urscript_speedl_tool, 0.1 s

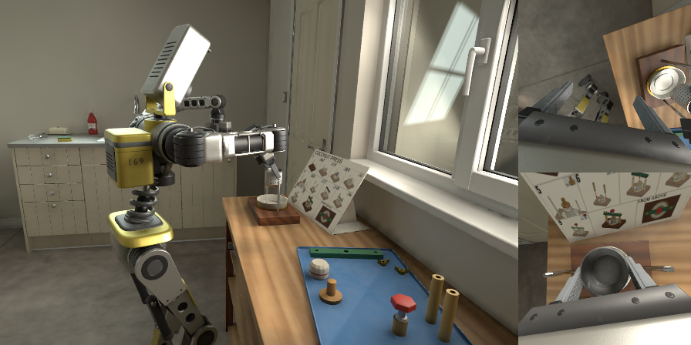R 76 357 1417, 46 87 17, 35 0 -94, 71. L -182 266 1513, 0 100 0, 94 0 -33, 110. Base. Camera 546, 1 24 97, 100 -3 0

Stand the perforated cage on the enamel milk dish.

speedl(in_tool([-0.062, -0.006, 0.106, 0.02, 0.00, -0.05]), a=5) # right
rq_move(113) # right
speedl(in_tool([0.000, 0.000, 0.000, 0.00, 0.00, 0.00]), a=5) # left
rq_move(0) # left
set_base([0.000, 0.000, 0.00])
